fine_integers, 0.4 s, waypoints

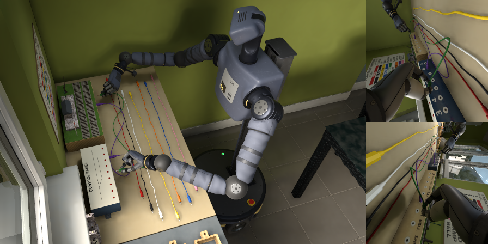R 611 -409 73, 82 -2 -57, 7 100 7, 1, tips 14 35 125, 16 57 126, 7 45 64, -10 42 57, -22 41 52. L 647 82 72, 82 -5 -57, 7 100 1, 0, tips 14 -36 124, 16 -58 126, 7 -45 64, -10 -43 57, -21 -41 52. Base. Camera 798 962 1413, -29 -59 -76, -92 38 5
61130,-40892,7258,1139,21787,321,100,1394,3484,12461,1591,5678,12565,656,4492,6412,-968,4213,5749,-2179,4125,5225,64703,8207,7220,834,21802,-266,48,1380,-3598,12418,1639,-5814,12561,664,-4478,6443,-1024,-4254,5721,-2146,-4112,5187,0,0,0

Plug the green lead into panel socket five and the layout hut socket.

62258,-40935,4670,1148,21801,319,0,1510,4828,12045,1791,4532,12167,656,4492,6312,-1068,4313,5649,-2127,4121,5206,65791,7963,4681,838,21814,-262,0,1577,-4703,12017,1741,-4767,12212,665,-4478,6308,-1067,-4292,5662,-2146,-4212,5088,3,0,1
